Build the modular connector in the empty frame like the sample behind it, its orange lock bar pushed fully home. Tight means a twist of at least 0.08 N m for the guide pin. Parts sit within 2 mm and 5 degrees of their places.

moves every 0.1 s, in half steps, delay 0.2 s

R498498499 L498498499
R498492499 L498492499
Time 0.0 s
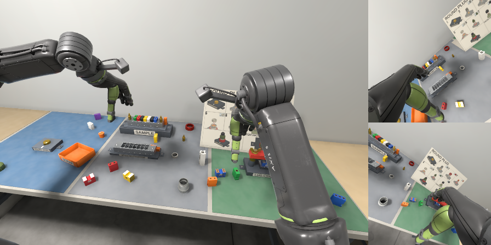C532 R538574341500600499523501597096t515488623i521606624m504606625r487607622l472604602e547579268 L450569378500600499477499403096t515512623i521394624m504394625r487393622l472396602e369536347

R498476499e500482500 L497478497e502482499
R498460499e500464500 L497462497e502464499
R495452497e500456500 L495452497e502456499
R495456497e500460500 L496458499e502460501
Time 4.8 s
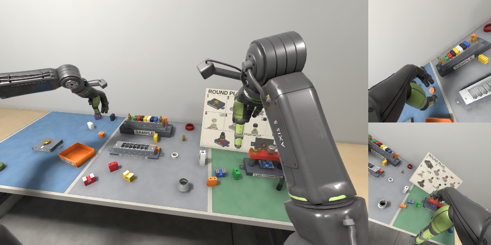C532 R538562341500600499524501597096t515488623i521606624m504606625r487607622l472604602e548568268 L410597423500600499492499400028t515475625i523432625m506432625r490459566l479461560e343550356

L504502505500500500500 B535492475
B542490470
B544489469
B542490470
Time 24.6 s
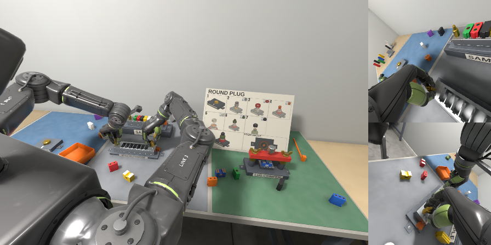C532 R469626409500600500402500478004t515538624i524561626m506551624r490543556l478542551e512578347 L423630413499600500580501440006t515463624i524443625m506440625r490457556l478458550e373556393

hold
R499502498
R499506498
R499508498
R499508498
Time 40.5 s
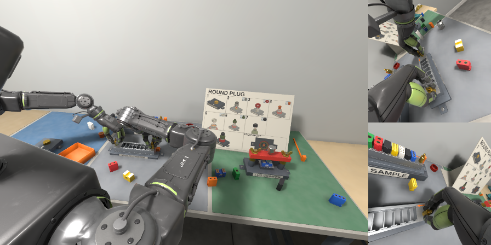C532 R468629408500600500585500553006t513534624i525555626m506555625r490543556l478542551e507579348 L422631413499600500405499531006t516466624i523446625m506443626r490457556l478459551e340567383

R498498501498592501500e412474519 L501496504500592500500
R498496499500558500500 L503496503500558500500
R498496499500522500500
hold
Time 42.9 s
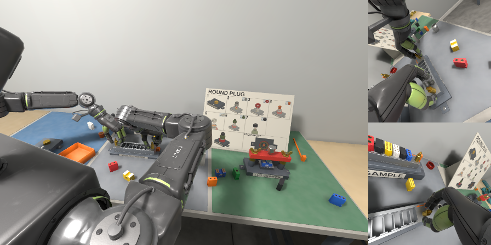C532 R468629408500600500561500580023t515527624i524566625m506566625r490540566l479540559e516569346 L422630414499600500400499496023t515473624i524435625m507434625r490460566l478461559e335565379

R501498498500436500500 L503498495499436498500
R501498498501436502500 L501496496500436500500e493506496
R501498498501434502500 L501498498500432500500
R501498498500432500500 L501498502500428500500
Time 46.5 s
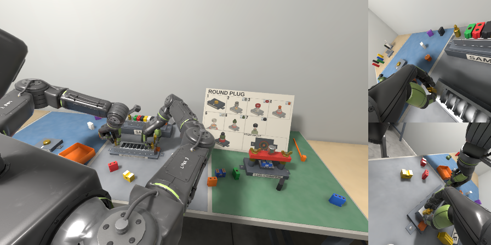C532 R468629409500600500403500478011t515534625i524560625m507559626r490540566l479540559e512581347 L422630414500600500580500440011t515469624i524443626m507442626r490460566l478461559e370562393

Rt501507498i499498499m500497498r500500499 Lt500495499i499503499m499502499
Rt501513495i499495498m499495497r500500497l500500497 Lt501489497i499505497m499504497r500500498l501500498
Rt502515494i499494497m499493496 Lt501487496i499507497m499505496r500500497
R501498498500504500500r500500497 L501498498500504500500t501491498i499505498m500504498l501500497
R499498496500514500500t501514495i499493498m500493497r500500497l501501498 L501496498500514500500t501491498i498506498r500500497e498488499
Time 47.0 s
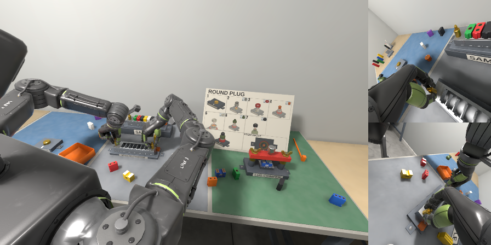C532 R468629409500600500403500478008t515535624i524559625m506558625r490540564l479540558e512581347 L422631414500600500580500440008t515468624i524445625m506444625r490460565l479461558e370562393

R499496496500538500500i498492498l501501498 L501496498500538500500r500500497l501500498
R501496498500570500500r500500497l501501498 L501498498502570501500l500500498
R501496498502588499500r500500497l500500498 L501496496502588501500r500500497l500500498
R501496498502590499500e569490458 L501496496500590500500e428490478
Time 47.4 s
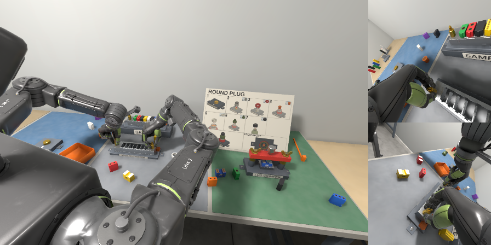C532 R469629409500600499400500507007t514536624i524559625m506557625r490540560l479541554e521582342 L422631414500600500558500419008t515467624i524444625m506444625r490460561l479460555e364559392

R499496498501586502500r500501498l500500498 L501498498500584500500t500489497i499509497m500506498r500499497l500499498
R499496498501582502500 L501498496500580500500t500488496i498510497m500506497l500499498
R500496500501578502500 L501496496500576500500l500499498e432500469
R500496500500578500500m500495498r499501499l500501499e504488499 L501498496500576500500r500499498
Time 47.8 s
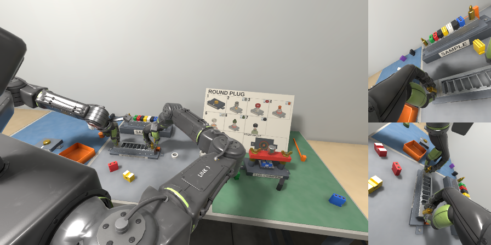C532 R469629408500600500425500566007t514536624i524558625m506557625r490541558l479541552e533579334 L422630414500600500498500400007t515466624i524444626m506444625r490459558l479460553e348559386

R500496500500578500500 L501498496500578500500l500499499
R500496500500578500500 L501498496500578500500m499507497r500499499
R501496502500572500500t503515495i499494498r500501499 L500498494500570500500e473484479
R501496502500568500500 L500498494498564501500r499498499
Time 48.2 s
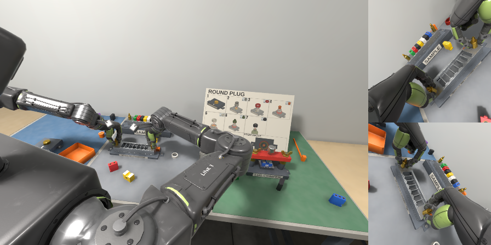C532 R468629408500600500466500594007t514535624i524558625m506556625r490542557l478541551e533577335 L422631414499600500448500414007t515466624i524444626m507444625r490458556l478459551e336559379

R502496499502566499500 L500498494498562501500
R502496499502562499500e462500526 L501498496498560499500
R501496502500560500500 L501498496499558498500e499522502
R501496502498558499500 L501498496500556500500e497544505
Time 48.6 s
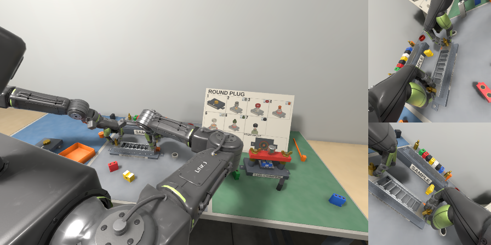C532 R468630408499600501521499598007t514534624i524557625m506556625r490542556l478542551e527578340 L422630414500600500411500454007t514466624i524444626m506444626r490457555l478458551e334556377

R502496501498562499500 L499498496498560501500e505550509
R502496501500572500500 L499496496498570501500e518556517
R502496501500580500500 L499496496498578501500
R502496499498588499500e420494531 L499498498499586502500
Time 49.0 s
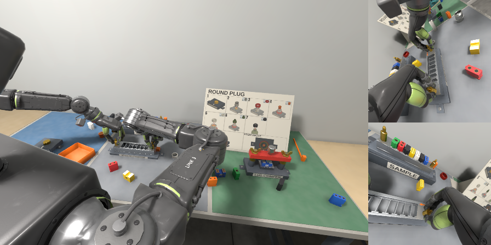C532 R468629408499600500564500577007t513534624i524556625m506556625r490542556l478542551e516579345 L422630414500600501400500500007t514466624i524444626m506444626r490457555l478458551e335566379

R502496499498596499500t506517495i499496499m499496499r500501499e409478532 L499498498499594502500
R502496499498600499500e406476527 L499496498498598501500
R502496499499592498500 L499496498498592501500
R504496499499558498500e442498509 L499496498499558502500
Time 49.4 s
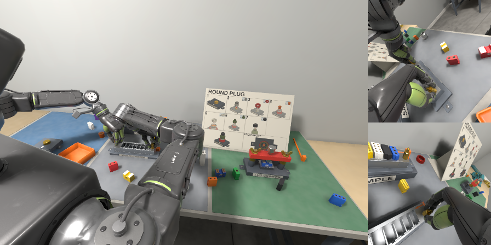C532 R468629408499600500598500519007t512535624i524557625m506556625r490543556l478542551e498576351 L422631414501600501423500564007t514466624i524444626m506444626r490457555l478458551e348570387

R503496497498522501500
Rt507516495i499495498m500495497
hold
R504498499t506512496i499496498m500496498 L499496498500500500500t502491498i499507497m500504498
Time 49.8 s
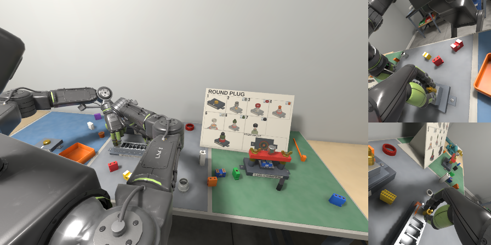C532 R468629408500600500600500494007t513535624i524557625m505557625r490543556l478542551e492576352 L422631414500600500442500581007t514466624i524444626m506444625r490457555l478458551e355571389

Rt502504499i500499500m500499500 Lt501497499i500503499m500502499
Rt500499500i500501500m500501500 Lt500501500i500499500m500499500
Rt500497500i500503500m500503500 Lt500503500i500497500m500497500
Rt500496500i500505500m500506500 Lt500505500i500495500m500495500
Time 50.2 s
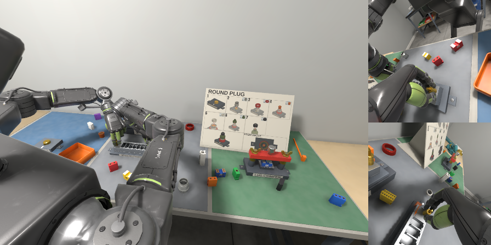C532 R468629409500600500600500493009t512534624i524557625m505557625r490543556l478542551e492576352 L423631414501600500442500581009t514467624i524444626m506443626r490457555l478458551e355571389

Rt502494499i500508500m500509500r500498504l500499501 Lt500507500i500489499m500490499r500502504l501502502
Rt503494499m501507500r500499504l501498505 Lt501503500i499489499m500490499l501503503
Rt502497500m501504500r500498507l500499504 Li499495499m501495499r500502507l501502505
Rt501500500m501500500l500499503 Lm501500500r500500504
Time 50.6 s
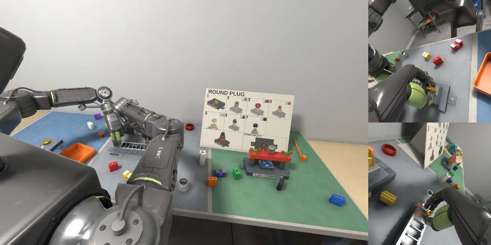C532 R468629409500600500600500493020t513529624i524564625m505564625r490542558l478541552e492576352 L422631414500600500442500581022t514473624i524436626m506436625r490458557l478460552e354571389

R500498494r500500503l500500502 Li500502500r500500502l500500503
R499498496500494500500t501501500r500500502 L502498499500492500500r500500502
R499498498500458500500r500500502l500500502 L502498499500458500500r500500502l500500502
R501496498502420499500 L501498498500420500500r500500502
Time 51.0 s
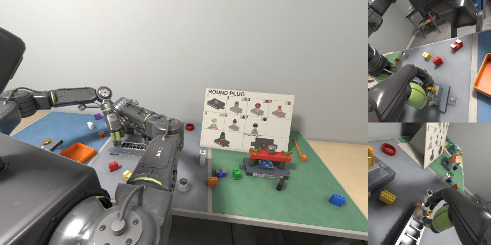C532 R468629409500600500600500494024t514527624i524566625m506566625r490541563l478540556e492576352 L422630414500600500441500581024t515473624i524433625m507434625r490459562l478461557e354571389

R501496496502404501500r500500502l500500502e586480482 L500498494500402500500r500500502l501500502
R500496494500402500500 L502496493500400500500
R501498496500412500500e574480475 L503496497499412498500e444480467
R501498498500424500500 L503498497499424498500r500501501
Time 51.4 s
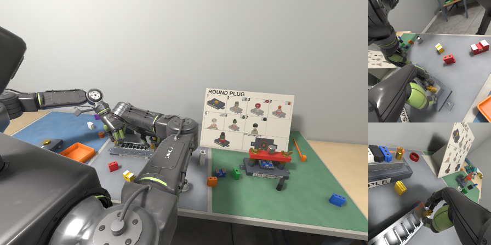C532 R468629409500600500581500558024t515527624i524566625m506566625r490541566l478540559e509572349 L422631414499600500403499525023t515473624i524434625m507434625r490459565l479461559e339569382

R502498499500428500500l501499501 L501498498500428500500e473470479
R501498498500432500500 L501498498500432500500
R501498498501438502500e546494473 L501496498499434498500e494490494
R501496498501438502500 L501496496499434498500e499486498
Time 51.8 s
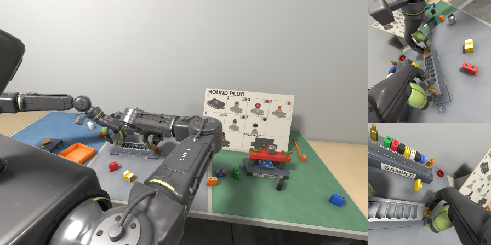C532 R468629408501600500538500592024t515527624i524566625m506566625r490541566l479539560e522571343 L422631414499600500404499471024t515473624i524434625m507434625r490460566l479461559e333564377

R501498498500436500500 L501498498500434500500
R501500498500432500500 L502498499500432500500
R501498498500430500500e530492480 L502496499501430498500
R501498498500432500500 L502498499502430499500
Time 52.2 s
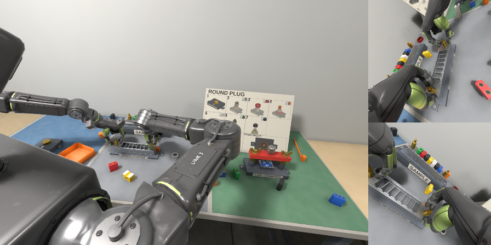C532 R468629408500600500496500600024t515527624i524566625m506566625r490541566l479539560e531569337 L422631414500600500426499433023t515473624i524434625m507434625r490460566l479461559e333563378

R501496498501432502500 L502498499500430500500
R501498498501432502500 L500496500500430500500e549498531
R501498498500430500500 L499498498500430500500
R501498498500428500500 L501498498500430500500
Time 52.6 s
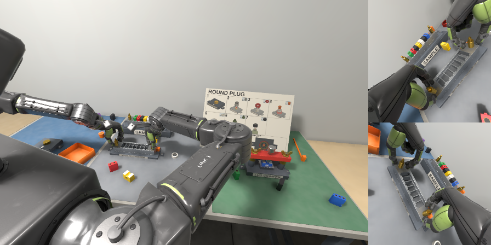C532 R468629409500600500442500581024t515527624i524566625m506566625r490541566l479539560e534570335 L422631414500600500476500403024t515473624i524434625m507434625r490460566l479461559e341564383

R499498496500426500500e475562514 L501498498500426500500e567502534
R499498496502418499500e455572522 L500498500500420500500
R501500496500410500500 L500498500498412501500
R501500498500404500500 L501500498498404499500e584498522
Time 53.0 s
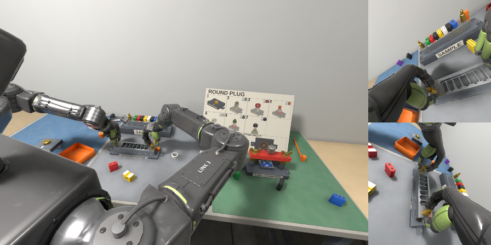C532 R468629409500600500407500537024t515527624i524566625m506566625r490541566l479539560e528581338 L422630414500600501532501405023t515473624i524434625m507434625r490460566l479461559e356564390

R499498496501410502500 L501500496500410500500e580472515
R499496496502444501500 L499496498501446502500
R501496496502482499500
L499496496500498500500
